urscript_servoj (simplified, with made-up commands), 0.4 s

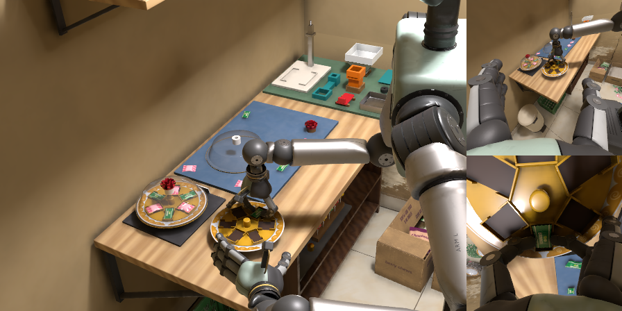R joints 6 0 -9 91 -7 -95 40, 502 -170 40, 4 -3 -100, 92 -40 5, 21, tips 0 -22 129, 23 93 137, 0 17 131, -23 93 137. L joints -36 59 34 113 -58 44 105, 403 310 351, 34 -91 -22, -91 -26 -32, 126, tips 0 76 145, 23 -74 147, 0 -74 147, -23 -74 147. Torso joints 887. Camera 170 1180 1230, 23 -79 -57, -97 -22 -8
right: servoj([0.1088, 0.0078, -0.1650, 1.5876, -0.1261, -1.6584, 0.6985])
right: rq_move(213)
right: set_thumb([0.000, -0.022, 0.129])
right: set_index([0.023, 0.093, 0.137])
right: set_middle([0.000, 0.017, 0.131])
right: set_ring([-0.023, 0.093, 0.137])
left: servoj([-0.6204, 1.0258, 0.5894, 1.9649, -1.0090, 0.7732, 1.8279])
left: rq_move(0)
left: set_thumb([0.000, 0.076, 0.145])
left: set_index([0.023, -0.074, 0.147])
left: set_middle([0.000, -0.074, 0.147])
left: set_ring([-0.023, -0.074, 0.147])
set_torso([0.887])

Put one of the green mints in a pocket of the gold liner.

right: servoj([0.1093, 0.0055, -0.1626, 1.6054, -0.1261, -1.6776, 0.6958])
right: rq_move(243)
right: set_thumb([0.000, -0.019, 0.128])
right: set_index([0.023, 0.091, 0.138])
right: set_middle([0.000, 0.014, 0.130])
right: set_ring([-0.023, 0.091, 0.138])
left: servoj([-0.6208, 1.0255, 0.5902, 1.9653, -1.0093, 0.7732, 1.8280])
